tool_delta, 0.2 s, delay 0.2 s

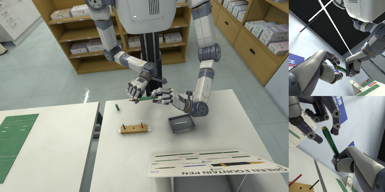R -124 562 432, -51 58 -64, -12 -78 -61, 0, tips 35 65 104, 21 42 63, 6 40 64, -10 38 59, -22 37 55. L -12 526 424, -99 13 4, 13 99 -8, 29, tips 15 -25 125, 24 -69 126, 6 -69 125, -10 -40 66, -21 -39 60. Base. Camera 755, -9 76 64, 99 11 0

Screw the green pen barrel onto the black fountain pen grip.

R500500499t494516479i499500501m500500500r500500500l501500500 L501500500500500500501t500500500i500500500m500499500r500500500l501499500 B500500500
